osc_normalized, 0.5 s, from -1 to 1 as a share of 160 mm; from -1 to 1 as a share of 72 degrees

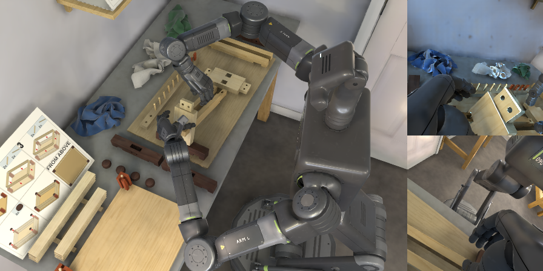R 437 -200 211, 11 -3 -99, -98 19 -11, 27, tips 15 26 125, 21 68 126, 4 68 126, -12 68 121, -27 71 110. L 488 -94 182, -21 -80 -56, -97 26 0, 92, tips 15 7 124, 21 -100 125, 5 -100 125, -12 -101 122, -27 -100 105. Base. Camera 183 617 1223, 16 -53 -83, -97 -25 -3

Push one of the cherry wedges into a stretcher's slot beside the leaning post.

[0.000, 0.000, 0.000, 0.000, 0.000, 0.000, 0.44, 0.000, 0.000, 0.000, 0.000, 0.000, 0.000, 0.000, 0.000, 0.000, 0.000, 0.000, 0.000, 0.000, 0.000, 0.000, 0.014, 0.046, 0.316, 0.000, 0.000, 0.000, -0.92, 0.000, 0.000, 0.000, 0.000, 0.000, 0.000, 0.000, 0.000, 0.000, 0.000, 0.000, 0.000, 0.000, 0.000, 0.000, 0.000, 0.000, 0.000]
